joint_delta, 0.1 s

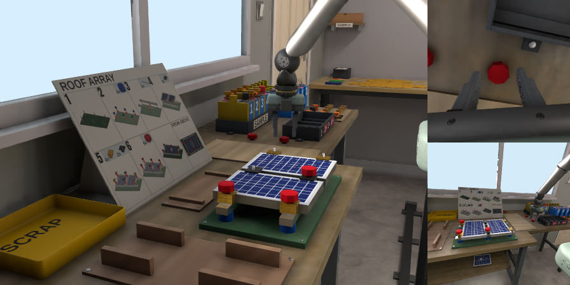R joints 113 40 13 106 -14 35 -107, -75 -494 854, 0 0 -100, -27 96 0, 46. Torso joints 533. Base. Camera 1302 -129 1197, -88 -39 -26, -40 92 -1

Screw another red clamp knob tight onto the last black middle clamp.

R496513495500497486504500 B500500500
